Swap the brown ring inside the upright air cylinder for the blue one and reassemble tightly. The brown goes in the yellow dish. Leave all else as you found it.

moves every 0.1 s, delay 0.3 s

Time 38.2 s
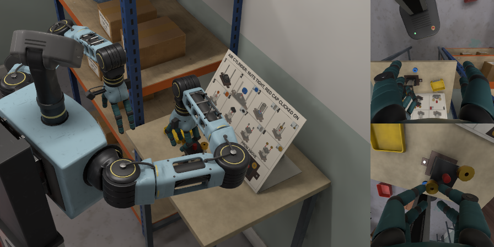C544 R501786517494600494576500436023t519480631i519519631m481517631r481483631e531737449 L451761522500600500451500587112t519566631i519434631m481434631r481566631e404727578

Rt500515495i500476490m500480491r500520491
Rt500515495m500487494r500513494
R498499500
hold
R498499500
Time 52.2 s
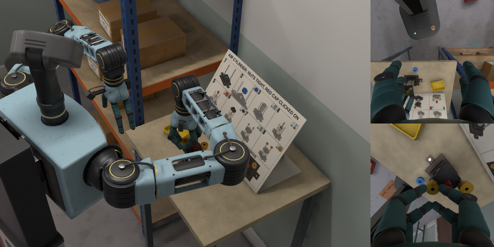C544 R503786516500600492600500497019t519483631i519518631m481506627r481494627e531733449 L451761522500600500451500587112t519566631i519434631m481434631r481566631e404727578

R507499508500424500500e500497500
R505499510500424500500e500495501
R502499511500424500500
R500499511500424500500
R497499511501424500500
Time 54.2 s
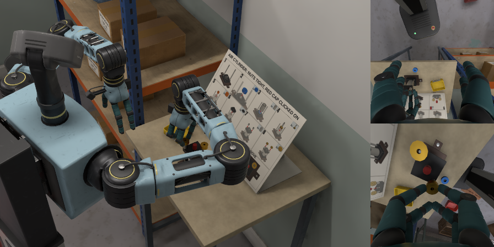C544 R499786522493600503464500407018t519483631i519518631m481506627r481494627e531732449 L451761522500600500451500587112t519566631i519434631m481434631r481566631e404727578

R501494507500553500500t500495500i500503500m500504500r500496500
R504494508500567500500t500492500i500507499m500512502r500489502
R506496507500573500500t500493500i500507499m500514503r500486503e500495501
R508498505500575500500t500497500i500504499m500513503r500487503
R510499503500576500500i500501500m500509503r500491503
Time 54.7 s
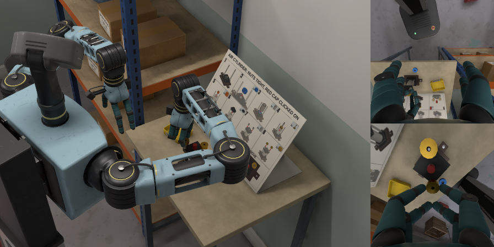C544 R499785523493600504449500414026t519479631i519521632m481509627r481491627e531732449 L451761522500600500451500587112t519566631i519434631m481434631r481566631e404728578

R510500501500576500500m500506502r500494502
R510499499500576500500e500499500
R510499497500576500500e500497500
R509499494500576500500e500497500
R508500492500576500500e500498500
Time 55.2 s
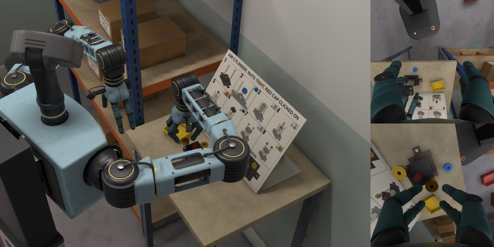C544 R503784525500600508400500494036t519475631i519526631m481523631r481477631e531731449 L451761522500600500451500587112t519566631i519434631m481434631r481566631e404727578

R506499491500576500500e500498500
R504499489500576500500
R501499489500576499500
R499500488500576499500
R496500489500576500500e499502501
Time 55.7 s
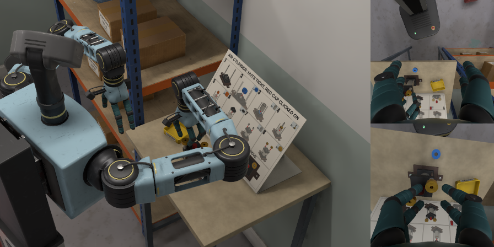C544 R507784522507600503460500591035t519475631i519526631m481525631r481475631e531730449 L451761522500600500451500587112t519566631i519434631m481434631r481566631e404727578

R494500489500576500500e500501500
R493499490500576500500e499500502
R491499492500576500500e500501501
R489499495500576500500e500502501
R488501497500576500500e500503501
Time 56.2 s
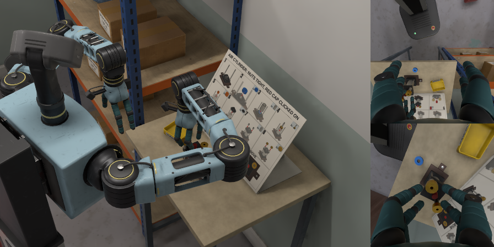C544 R507784518506600495563500577035t519475631i519526631m481525631r481475631e531730449 L451761522500600500451500587112t519566631i519434631m481434631r481566631e404727578

R488503499500576500500e500504500
R489504501500570500500e500504500
R491504502500560500500
R494503502500543500500t500510500i500489500m500495500r500506500
R496502501500524500500
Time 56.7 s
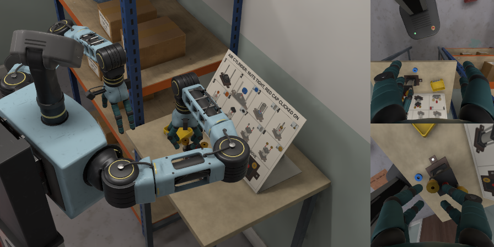C544 R502785516498600492598500478035t519475631i519526631m481525631r481475631e531731449 L451761522500600500451500587112t519566631i519434631m481434631r481566631e404727578

R498501500t500505500i500495500m500495500
Rt500503500i500500499m500495500r500506500
Rt499500500m500495500r500505500
Rt500503499i500493498m500496499r500504499
Rt500509497i500483495m500488496r500512495
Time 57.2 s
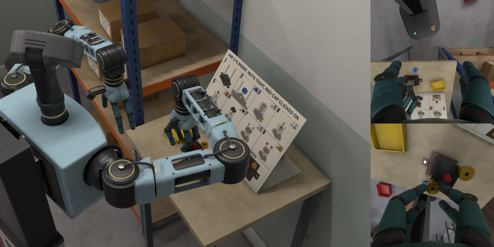C544 R500786517495600494576500436022t519482631i519520632m481520631r481480631e531732449 L451761522500600500451500587112t519566631i519434631m481434631r481566631e404727578

Rt500515494i500475491m500481491r500519491
R499500499500498500500t500516493i500474489m500480490r500520490
R501499498500487500500t500517493i500474489m500486493
R503499497500472500500r500511494
R506499497500453500500
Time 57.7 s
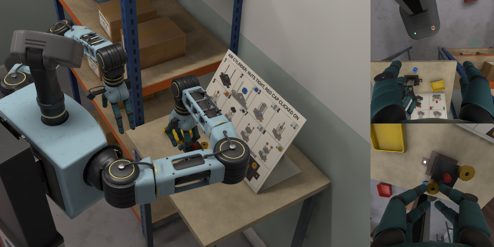C544 R500786517495600494577500436019t519484631i519518631m481507627r481494627e531732449 L451761522500600500451500587112t519566631i519434631m481434631r481566631e404727578

R508499497500438500500e500496501
R510499499500429500500
R510499501500425500500
R510499503500424500500
R509499506500424500500e501497500
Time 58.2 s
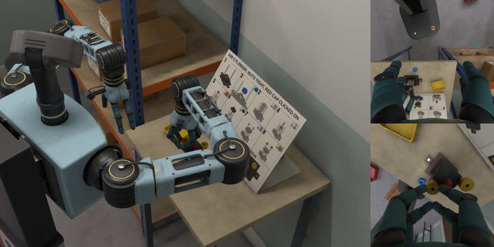C544 R503786516499600492599500486018t519484631i519518631m481506627r481495626e531732449 L451761522500600500451500587112t519566631i519434631m481434631r481566631e404727578

R508499508501424500500e500496500
R506499510501424500500e500496501
R503499511500424500500e500499501
R501499512500424500500e500499500
R498499512500424500500e500498500
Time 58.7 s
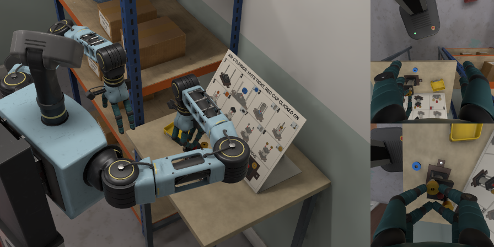C544 R507786517506600495558500582018t519484631i519518631m481506627r481495626e531731449 L451761522500600500451500587112t519566631i519434631m481434631r481566631e404727578

R496499512501424500500
R493499510501424500500
R491499509501424500500
R489499507501424500500
R488499505500424500500e501500501
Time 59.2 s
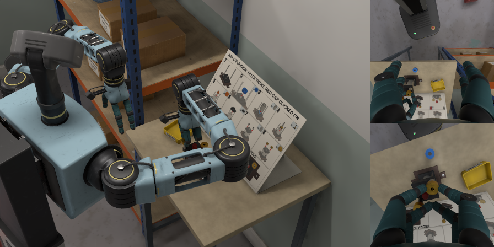C544 R507786522507600503453500588018t519483631i519518631m481506627r481495626e531730449 L451761522500600500451500587112t519566631i519434631m481434631r481566631e404727578

R487499503500424500500e500499501
R487499500500424500500e500500501
R487499497501424500500e500502500
R488499495501424500500e500503500
R490499493500424500500e500501501
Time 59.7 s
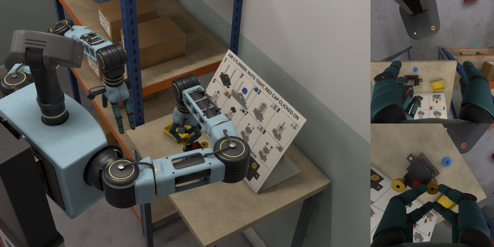C544 R503786525500600508400500498018t519483631i519518631m481506627r481495626e531731449 L451761522500600500451500587112t519566631i519434631m481434631r481566631e404727578

R492500491500426500500
R494500491500435500500
R496499492500448500500
R497498495500467500500
R498498497500483500500
